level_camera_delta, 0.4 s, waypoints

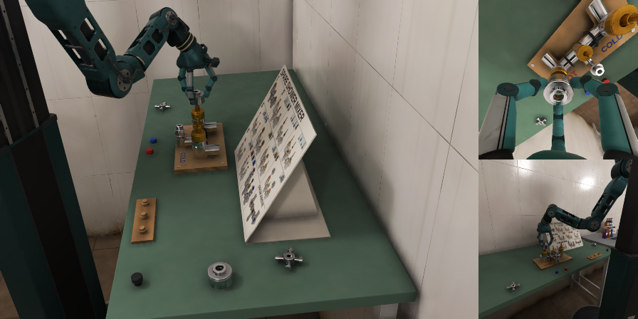R -157 547 1349, 0 100 1, -94 0 -34, 44, tips 0 -29 152, 27 15 152, -26 15 152. Base. Camera 1544, -2 50 87, 100 5 0

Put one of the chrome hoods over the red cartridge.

R500537500500500500485t500513496i483491493m517490493 B500500500
